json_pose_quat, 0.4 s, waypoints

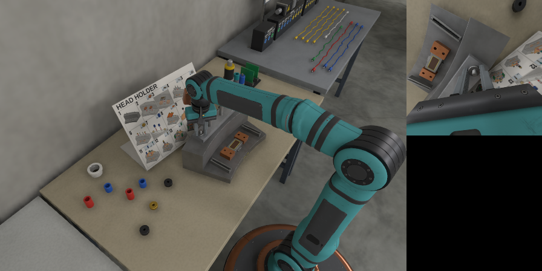R 537 218 148, -1 0 -100, 11 99 0, 24. Base. Camera -211 488 949, 65 -24 -72, -35 -94 1
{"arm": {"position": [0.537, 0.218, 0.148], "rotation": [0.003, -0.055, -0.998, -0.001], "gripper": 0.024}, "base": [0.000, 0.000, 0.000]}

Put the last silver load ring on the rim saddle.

{"arm": {"position": [0.537, 0.217, 0.146], "rotation": [-0.003, -0.055, -0.998, 0.000], "gripper": 0.036}, "base": [0.000, 0.001, 0.000]}
